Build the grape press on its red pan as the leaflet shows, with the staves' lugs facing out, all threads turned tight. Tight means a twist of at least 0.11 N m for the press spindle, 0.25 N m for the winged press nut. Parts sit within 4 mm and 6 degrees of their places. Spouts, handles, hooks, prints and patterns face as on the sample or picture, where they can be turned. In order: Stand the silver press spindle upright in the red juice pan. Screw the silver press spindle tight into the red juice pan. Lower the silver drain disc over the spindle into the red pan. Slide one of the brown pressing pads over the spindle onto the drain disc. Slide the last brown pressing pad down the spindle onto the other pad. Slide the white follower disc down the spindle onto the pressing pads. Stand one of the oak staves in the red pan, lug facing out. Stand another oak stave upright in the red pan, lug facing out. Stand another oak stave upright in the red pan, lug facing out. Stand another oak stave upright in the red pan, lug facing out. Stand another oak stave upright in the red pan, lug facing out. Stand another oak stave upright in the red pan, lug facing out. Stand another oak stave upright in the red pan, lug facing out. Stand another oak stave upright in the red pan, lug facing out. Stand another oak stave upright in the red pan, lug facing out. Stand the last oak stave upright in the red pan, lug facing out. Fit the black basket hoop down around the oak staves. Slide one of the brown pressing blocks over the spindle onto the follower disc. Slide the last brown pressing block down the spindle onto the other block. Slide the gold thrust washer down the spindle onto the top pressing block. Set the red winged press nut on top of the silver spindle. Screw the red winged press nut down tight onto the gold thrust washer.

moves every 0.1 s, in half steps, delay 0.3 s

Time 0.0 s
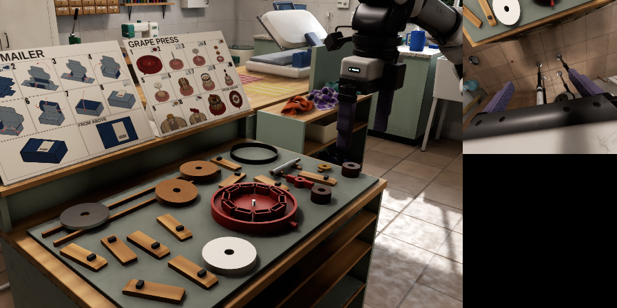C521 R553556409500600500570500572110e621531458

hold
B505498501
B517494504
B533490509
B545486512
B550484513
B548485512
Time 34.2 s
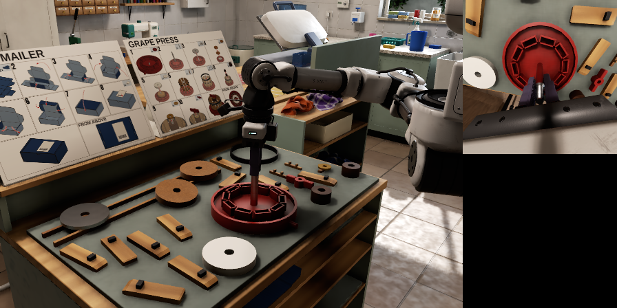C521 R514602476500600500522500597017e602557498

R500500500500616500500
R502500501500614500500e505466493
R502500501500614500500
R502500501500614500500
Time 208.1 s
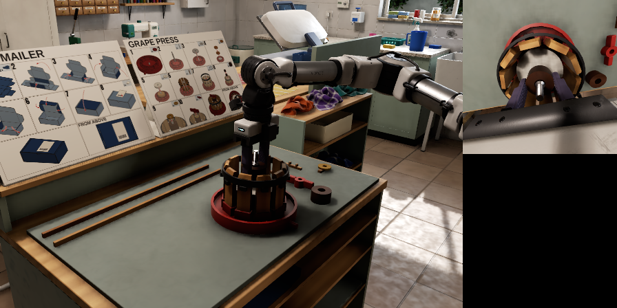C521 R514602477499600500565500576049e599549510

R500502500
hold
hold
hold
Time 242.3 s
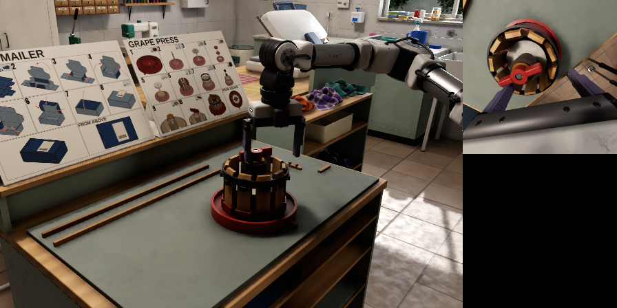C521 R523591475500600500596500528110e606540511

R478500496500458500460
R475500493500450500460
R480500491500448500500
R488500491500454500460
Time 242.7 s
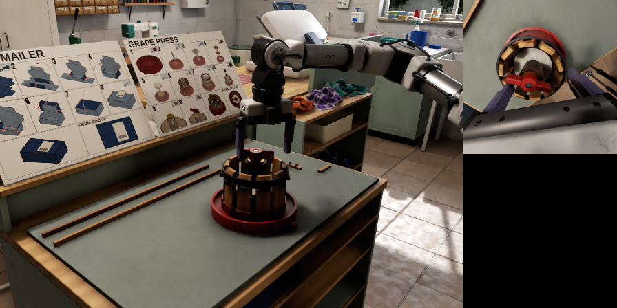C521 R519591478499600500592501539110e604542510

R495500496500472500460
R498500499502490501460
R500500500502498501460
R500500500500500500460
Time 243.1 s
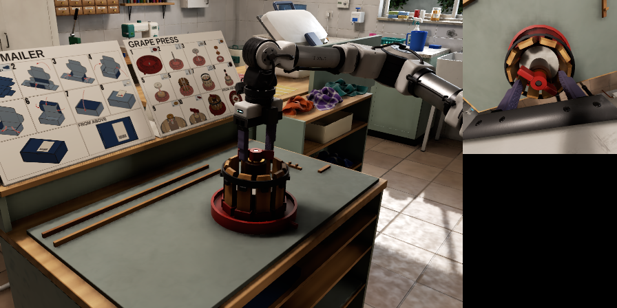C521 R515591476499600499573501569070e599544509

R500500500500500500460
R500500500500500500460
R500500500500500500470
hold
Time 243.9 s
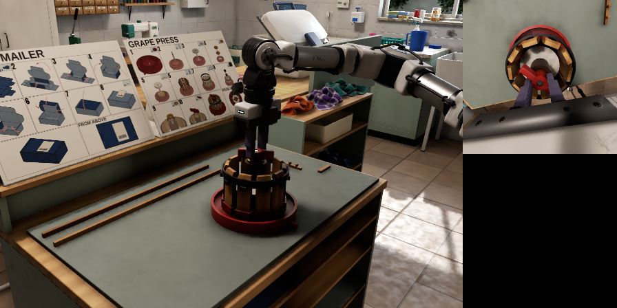C521 R514591476499600500569501572029e599544509

R500500500498588499500
R500500500498608499500
R500500500500608500500
R500500500500608500500
R500500500500608500500
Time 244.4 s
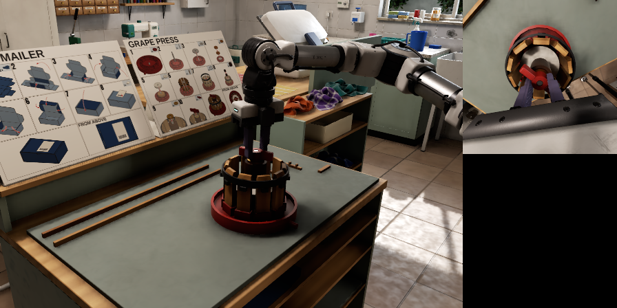C521 R514591476499600500595501530029e599541509

R500500500500608500500
R502500501498608499500
R502500501498610499500
R502500501498606499500e502500501
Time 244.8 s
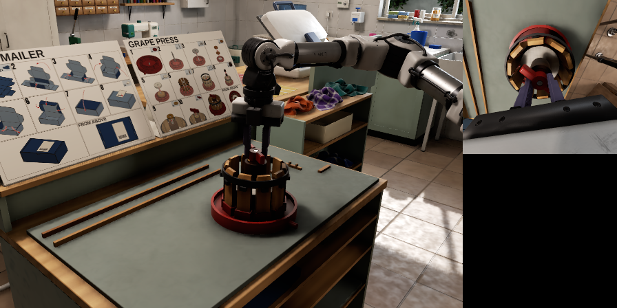C521 R514591476499600500593501463029e600538508

R502500501500590500500
R500500500500568500500
R500500500500540500500
hold
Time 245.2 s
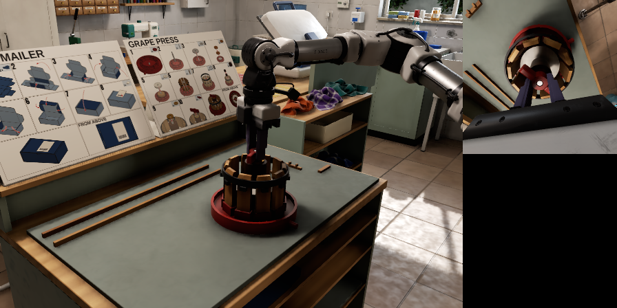C521 R514591476499600500543500410029e600534507

hold
hold
R502500501500506500521
hold
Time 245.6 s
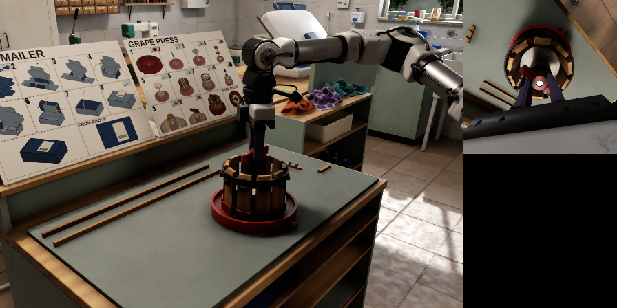C521 R514591476499600500522500402029e600533506

hold
hold
hold
hold
hold
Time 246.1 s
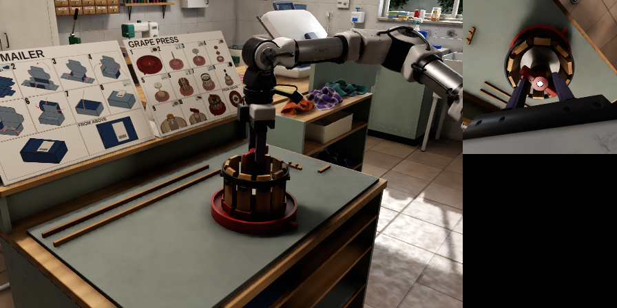C521 R515591476499600500520500402050e600533506

hold
R500492500
R500482500
R501466498
R505450498500500500540e505490498
R512432496500500500540e506500502
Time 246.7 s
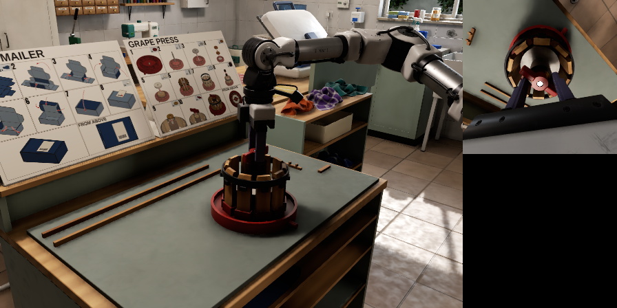C521 R515590476499600500519500402050e601532506

R520424492500500500540e509498503
R533424486500500500540
R547430481500500500540
R554442479500500500533
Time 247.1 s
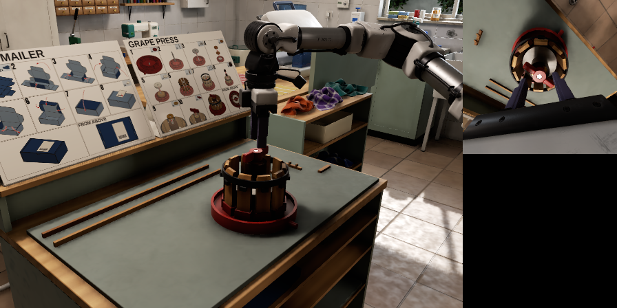C521 R516581476499600500519500402050e601531506

R552454479
R540470485
R525482490
R511492493
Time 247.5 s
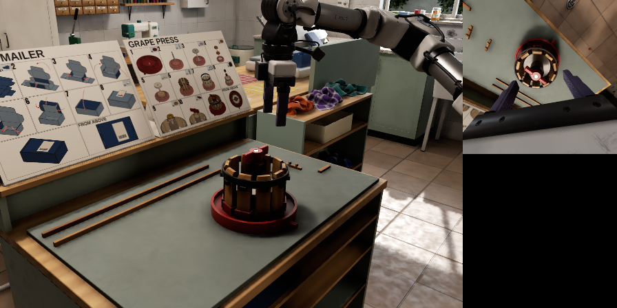C521 R525566472499600500519500402091e608526506

hold
R500500500
hold
hold
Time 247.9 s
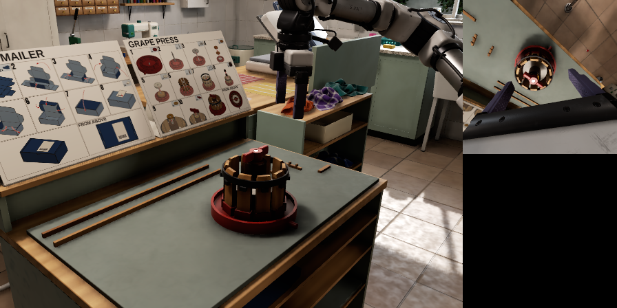C521 R531561470499600500519500402110e612523506

hold
hold
hold
hold
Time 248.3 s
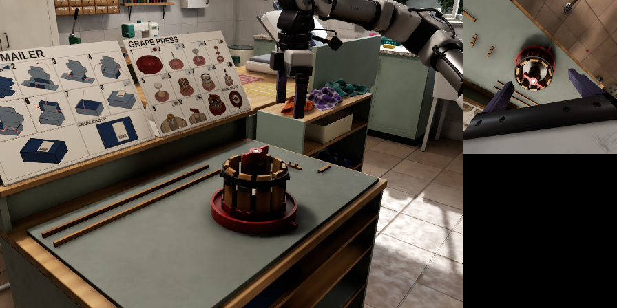C521 R531561470499600500519500402110e612523506

hold
hold
hold
hold
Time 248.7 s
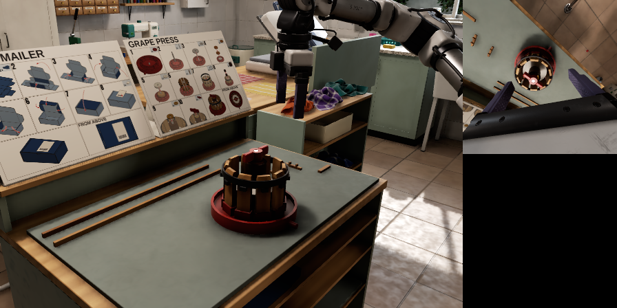C521 R531561470499600500519500402110e612523506

done
